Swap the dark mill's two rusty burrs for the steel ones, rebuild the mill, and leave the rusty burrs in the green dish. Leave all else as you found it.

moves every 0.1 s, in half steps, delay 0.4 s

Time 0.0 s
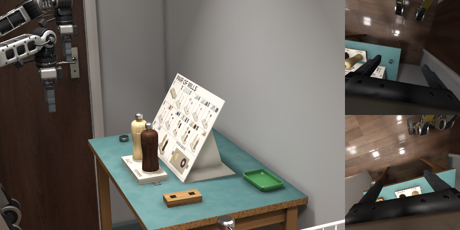C518 R399630670500600500470500595110e349587619 L396611765500600500470500595110e355569823

hold
B500500498
B500500491
B500500482
B500500473
B500500465
R498500499 L501500498 B500500457
B500500449
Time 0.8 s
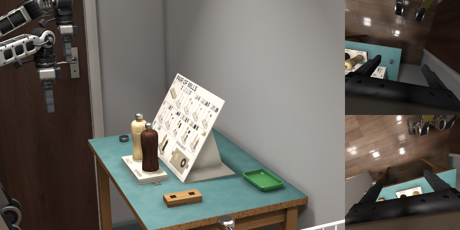C518 R397629668500600500473500596110e346587618 L396611762500600500473500596110e358569822

B500500442
R499500497 B500500437
L498500499 B500500432
B500500427
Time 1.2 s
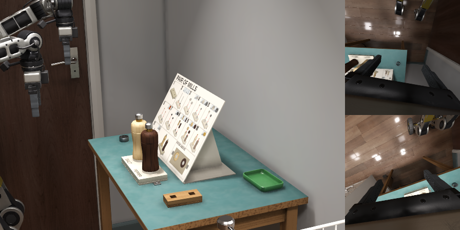C518 R387629656500600500485500599110e330587613 L399611749500600500485500599110e368569813

B500500423
B500500420
B500500419
B500500419
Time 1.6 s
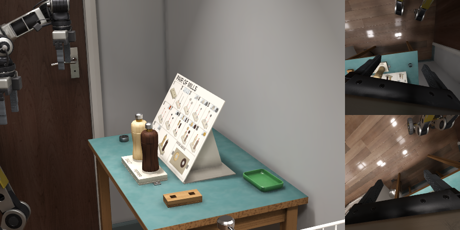C518 R368629639500600500506500600110e303587609 L399611728500600500506500600110e382569797

B500500419
B500500420
B500500423
B500500426
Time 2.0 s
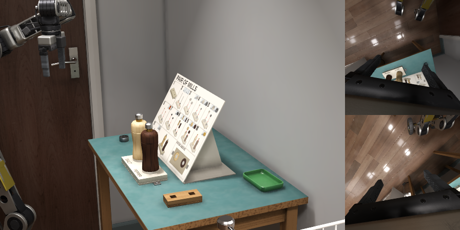C518 R342629625500600500530500595110e272587612 L393611704500600500530500595110e393569775

B500500430
B500500435
B500500442
B500500448
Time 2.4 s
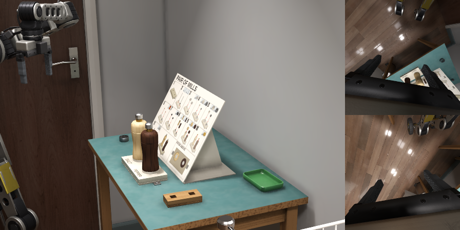C518 R317630619500600500549500587110e249587619 L384611685500600500549500587110e398569757

B500500455
B500500463
R502500501 L502500501 B500500472
B500500481
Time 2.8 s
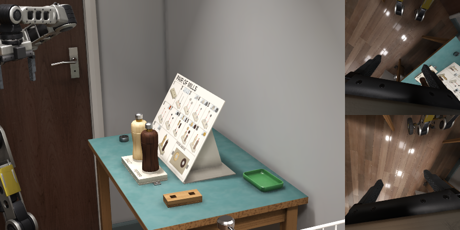C518 R292629617500600500566500575110e222587634 L371611668500600500566500575110e400569733

B500500489
R503500499 L502500501 B502500496
B507500500
B516500501
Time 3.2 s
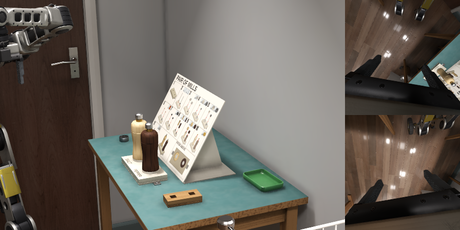C518 R281629619500600500572500569110e214587640 L365611663500600500573500569110e399569725

B526500500
B535500500
B543500500
B549500499
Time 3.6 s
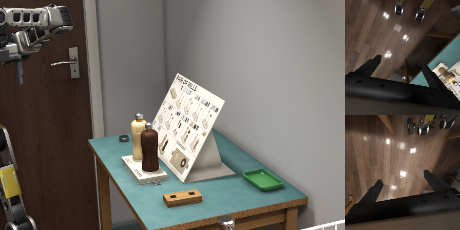C518 R282629617500600500573500568110e215587639 L366611660500600500573500568110e402569721

B555500499
B560500500
B565500500
B567500500
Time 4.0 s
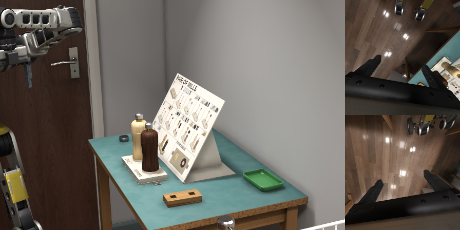C518 R295629603500600500573500568110e227587625 L378611647500600500573500568110e414569708

B569500499
B569500499
B568500500
B565500500
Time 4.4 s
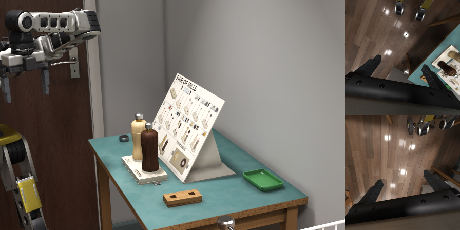C518 R313629583500600500573500568110e246587605 L397611626500600500573500568110e433569688

B562500500
B558500500
B552500500
B545500499
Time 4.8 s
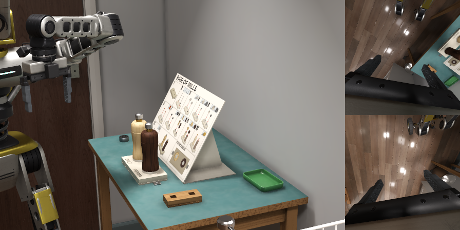C518 R334630561500600500573500568110e266587583 L418611604500600500573500568110e453569665

B538500500
B530500500
B521500500
B511500500
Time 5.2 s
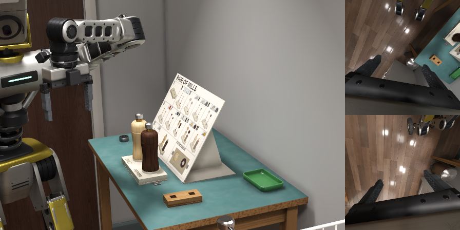C518 R349630544500600500573500568110e282587566 L433611587500600500574500568110e469569648

B504500501
B500500506
B499500514
R500500500 B500500523
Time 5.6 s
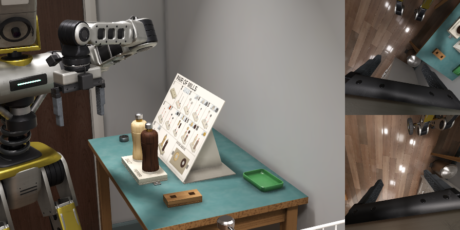C518 R356630537500600500573500568110e288587560 L440611579500600500574500568110e475569642

B501500532
R503500499 B501500540
L502500501 B500500547
B500500553
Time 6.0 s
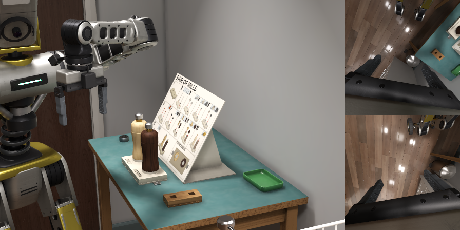C518 R360629536500600500571500571110e292587556 L443611582500600500571500571110e476569645

B500500560
B500500566
L502500501 B500500570
R502500501 B500500574
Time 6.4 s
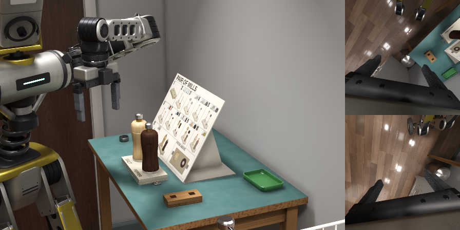C518 R378630535500600500560500580110e307587545 L452611593500600500560500580110e476569659

B500500578
B500500580
B500500581
B500500582
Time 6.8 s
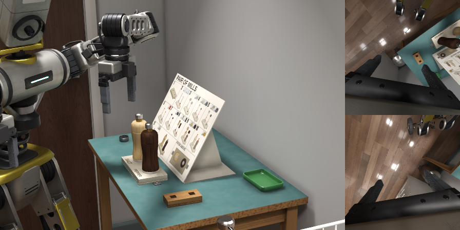C518 R400630538500600500545500589110e325587536 L463611608500600500545500589110e475569675

B500500581
B500500580
B500500578
B500500575
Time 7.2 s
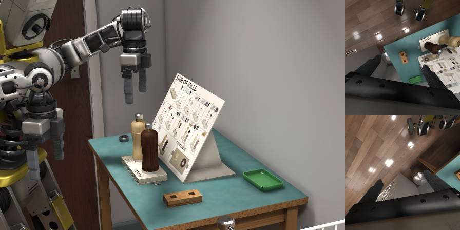C518 R428630548500600500522500598110e356587528 L472611631500600500522500598110e467569699

B500500570
B500500566
B500500561
B500500554
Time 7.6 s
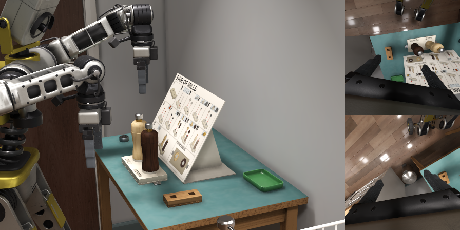C518 R455630566500600500495500600110e395587528 L475611658500600500495500600110e450569725

B500500547
R498500499 B500500540
L501500498 B500500532
B500500524
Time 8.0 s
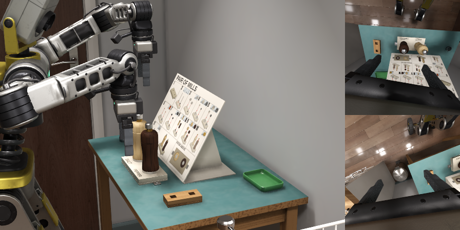C518 R469630581500600500478500598110e413587533 L473611675500600500478500598110e439569735

R501500498 B500500516
R499500497 L499500497
hold
hold
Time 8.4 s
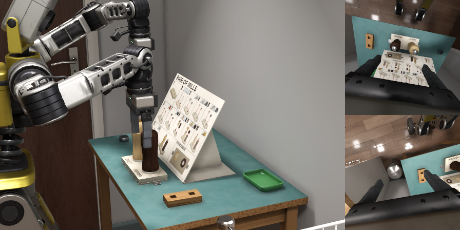C518 R477630593500600500466500594110e430588539 L471611687500600500467500594110e428569743

hold
hold
R500502500 L500502500
R500512500e500512500 L500512500e500512500
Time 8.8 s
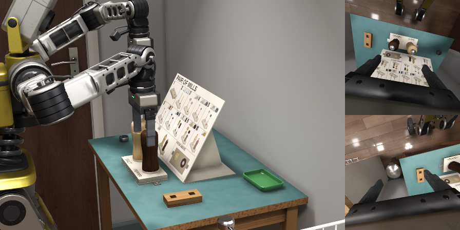C518 R478630593500600500465500594110e431588540 L470611687500600500465500594110e427569744

R500526500e500528500 L500528500e500528500
R500540500e500540500 L500540500e500540500
R500550500e498544499 L500550500e502546501
R500552500e498544499 L500552500e501546503
R500546500e500542500 L500546500e500542500
R500542500e500542500 L500542500e500542500
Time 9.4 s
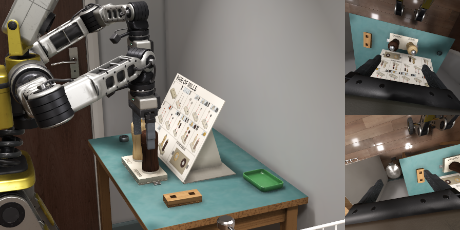C518 R478633593500600500465500594110e431591540 L470614687500600500465500594110e427572744

R500542500e500542500 L500542500e500542500
R500542500e500542500 L500540500e500542500
R498540499e500542500 L500540500e500542500
R498540499e500542500 L500540500e500542500
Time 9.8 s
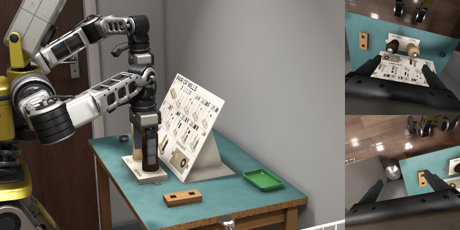C518 R478643593500600500465500594110e431600540 L470625687500600500465500594110e427581744

R500534500e502540501 L500534500e499538497
R500520500e502528501 L500520500e498526496
hold
hold
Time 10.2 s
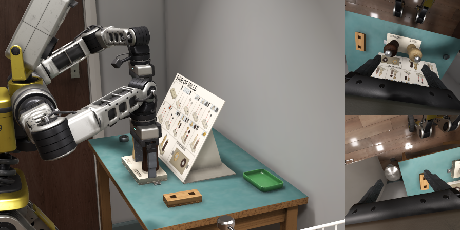C518 R478654593500600500465500594110e431612540 L470635687500600500465500594110e427593744

hold
hold
hold
L509508482500514500460
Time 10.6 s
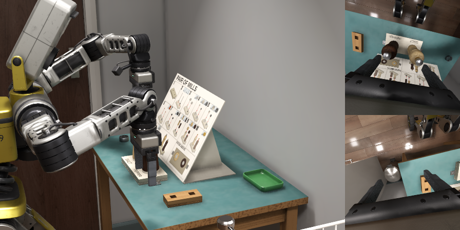C518 R478657593500600500465500594110e431615540 L470638687500600500465500594110e427596744

L518518464500526500460
L524522456500532500460
L524524459500536500470
L518528469500538500500
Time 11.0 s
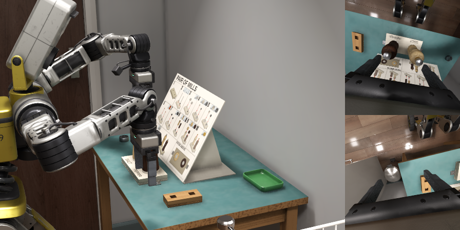C518 R478657593500600500465500594110e431615540 L470639687500600500466500594110e428597742

L511532479500536500500
L506534490498532499500
L501532498498532499500
L499520502500546500500
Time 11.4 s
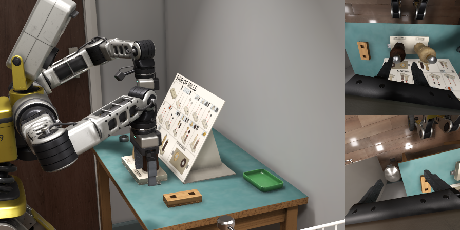C518 R478657593500600500465500594110e431615540 L475644678500600500492500600044e433601734

L500508500500564500500
L501504498501572498500
L500504500500568500500
L500504500500542500500
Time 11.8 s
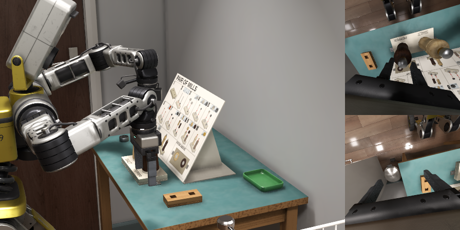C518 R478657593500600500465500594110e431615540 L476650676500600500518500598044e434605734

L500500500500514500500
hold
hold
L500500500500500500470
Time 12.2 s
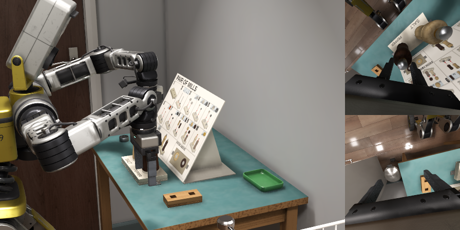C518 R478657593500600500465500594110e431615540 L476651676500600500563500578044e435607734

hold
hold
hold
L500500500500492500500
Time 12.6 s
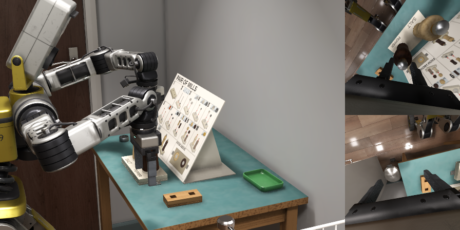C518 R478657593500600500465500594110e431615540 L476651676500600500565500576044e435607734

L500500500500454500500
L500500500500414500500e496484500
L500500500500396500500
L500500500500392500500
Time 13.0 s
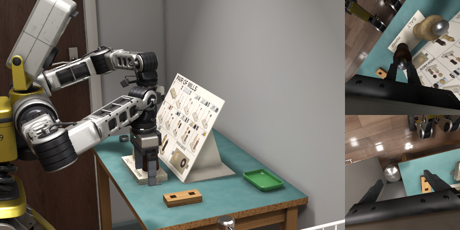C518 R478657593500600500465500594110e431615540 L476651676500600500564500576024e435607734

L500500500500392500500
L500500500500392500500
L500500500500392500500e493478496
L500500500500392500500
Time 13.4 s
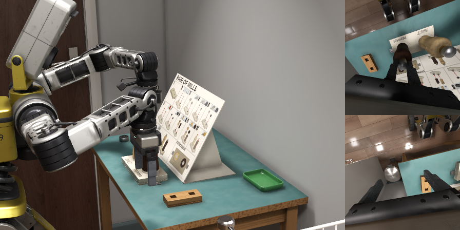C518 R478657593500600500465500594110e431615540 L476651676500600500497500600024e434604734

L500500500500392500500
L500500500500392500500
L500500500500392500500
L500500500500392500500
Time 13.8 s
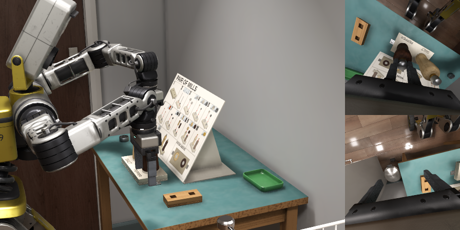C518 R478657593500600500465500594110e431615540 L476651676500600500425500566024e433600734

L500500500500392500500e491476492
L500500500500392500500
L500500500500392500500
L500502500500392500500
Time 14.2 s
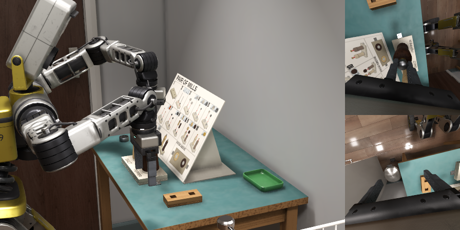C518 R478657593500600500465500594110e431615540 L476651676500600500400500491024e432597733

L500502500500392500500e489476488
L500502500500392500500
L500502500500392500500
L500502500500392500500
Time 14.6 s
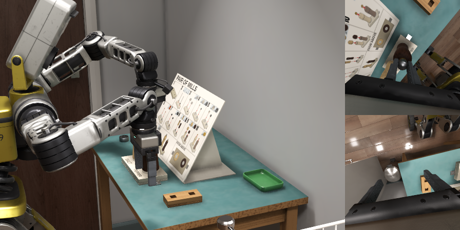C518 R478657593500600500465500594110e431615540 L476651676500600500438500421024e430592731

L500502500500392500500e486474481
L500502500500392500500
L498502499500392500500
L500502500500392500500
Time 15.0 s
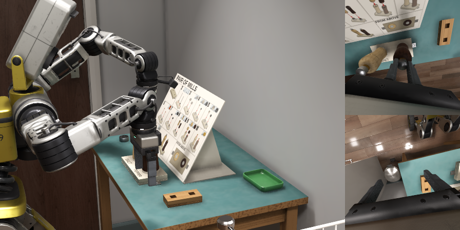C518 R478657593500600500465500594110e431615540 L476651676500600500515500401024e427587728

L500502500500392500500
L500502500500392500500
L500502500500394500500e483476470
L500502500500400500500
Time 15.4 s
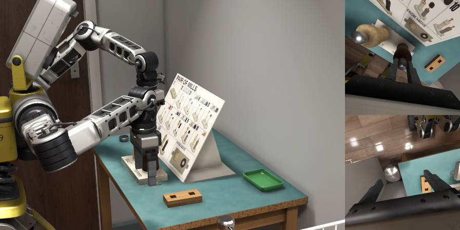C518 R478657593500600500465500594110e431615540 L476651676500600500582500443024e424581724

L500502500500438500500
L500502500500478500500
R502500501
hold
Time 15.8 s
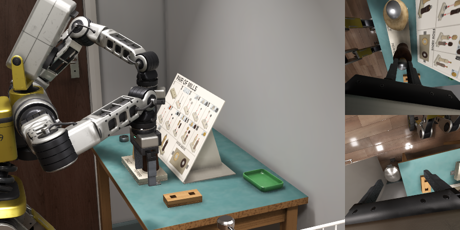C518 R478657593500600500465500594110e431615540 L476651676500600500598500519024e421577718

hold
L500502500500502500513
hold
hold
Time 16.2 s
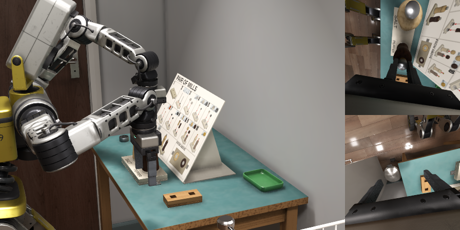C518 R478657593500600500465500594110e431615540 L476651676500600500596500529024e420576717

hold
L500498500500508500500
L500500500500546500500
L500500500500586500500
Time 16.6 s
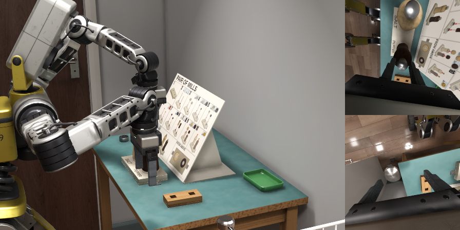C518 R478657593500600500465500594110e431615540 L476651676500600500596500528037e420576717

R500500500 L500500500500606500500
L500500500500610500500
L500500500500610500500
L500500500500610500500
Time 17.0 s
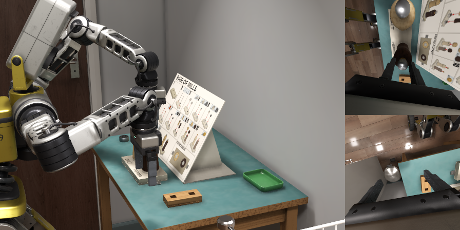C518 R478657593500600500465500594110e431615540 L476651676500600500600500495037e422578720

L500500500500608500500
L500500500500608500500e511520516
L500500500498610499500
L500502500500610500500
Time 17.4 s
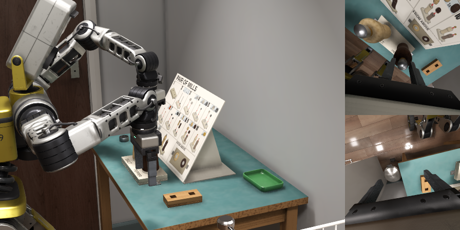C518 R478657593500600500465500594110e431615540 L476651676500600500564500423037e425584726

L500502500500610500500
L500500500500608500500
L500500500500608500500e508520510
L500500500500610500500
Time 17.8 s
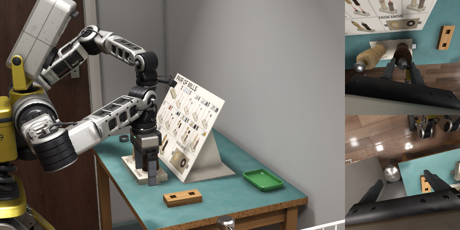C518 R478657593500600500465500594110e431615540 L476651676500600500486500401037e428589729

L500500500500610500500
L500500500500610500500
L500500500500610500500
L500500500500610500500e507516504
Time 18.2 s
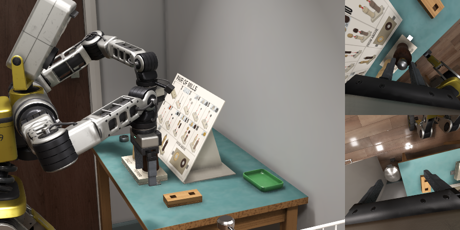C518 R478657593500600500465500594110e431615540 L476651676500600500425500434037e430592731

L500500500500608500500
L500500500500608500500
L500502500500610500500
L500502500500610500500
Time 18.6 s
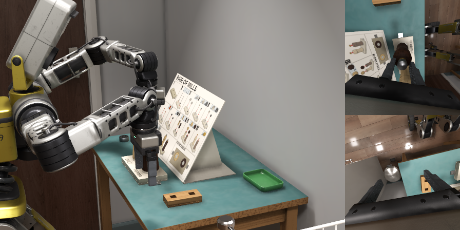C518 R478657593500600500465500594110e431615540 L476651676500600500402500522037e432598733

L500500500500610500500
L500500500500610500500e506512499
L500500500500610500500
L500500500500602500500
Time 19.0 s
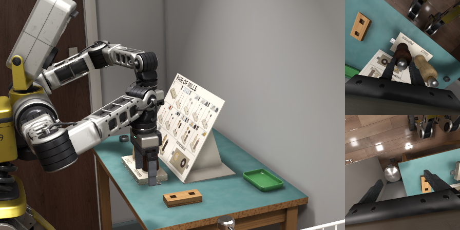C518 R478657593500600500465500594110e431615540 L476651676500600500450500586037e434603734

L500500500502564501500
hold
hold
L500500500500500500477
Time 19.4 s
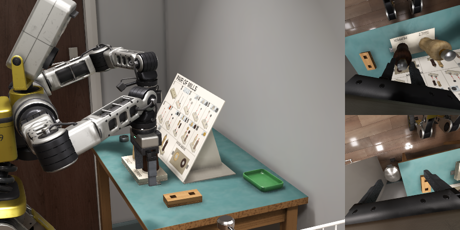C518 R478657593500600500465500594110e431615540 L476651676500600499519501598037e434605735

hold
hold
hold
L500500500500492500500
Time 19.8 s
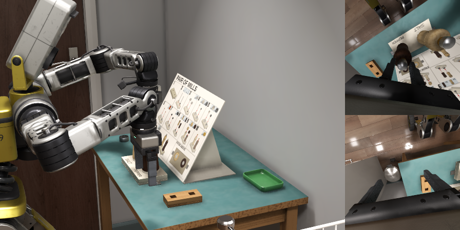C518 R478657593500600500465500594110e431615540 L476651676500600500537500593031e435606734

L500500500500454500500
L500500500500414500500
L500500500500396500500e493480500
L500500500501392498500
L500500500501392498500
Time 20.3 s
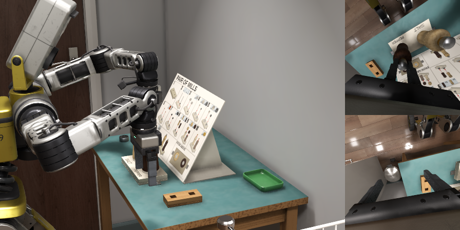C518 R478657593500600500465500594110e431615540 L476651676500600500531500595023e435606734

L500500500500392500500
L500500500500392500500
L500502500500392500500
L500502500500392500500e492478495
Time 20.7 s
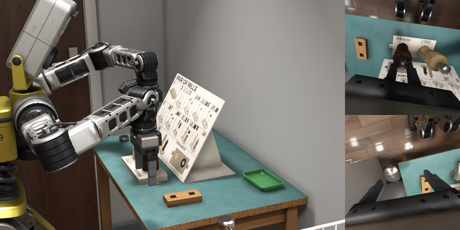C518 R478657593500600500465500594110e431615540 L476651676500600500455500589023e433602734

L500502500500392500500
L500502500500392500500
L500502500500392500500
L499502502500392500500
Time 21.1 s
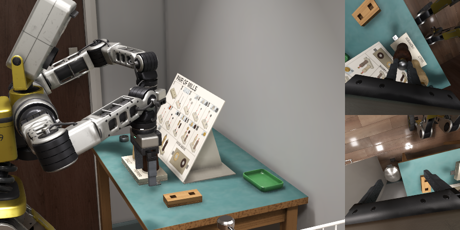C518 R478657593500600500465500594110e431615540 L476651676500600500404500529023e432598733

L499502502500392500500
L500502500500392500500e489474488
L500502500500392500500
L498502499500392500500
